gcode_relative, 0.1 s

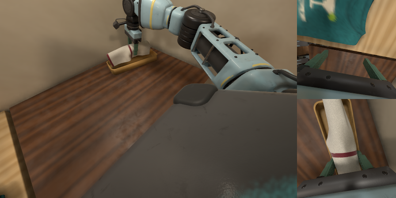R 687 -430 912, 15 5 -99, 96 -24 13, 62. L 433 254 966, 0 0 -100, 100 0 0, 110. Base. Camera 191 -54 1220, 42 -43 -80, -72 -69 0

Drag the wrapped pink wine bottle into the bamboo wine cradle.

T1 G91 G1 X-0.2 Y-6.2 Z-6.8 A0.0 B-0.4 C-0.4 S51.6
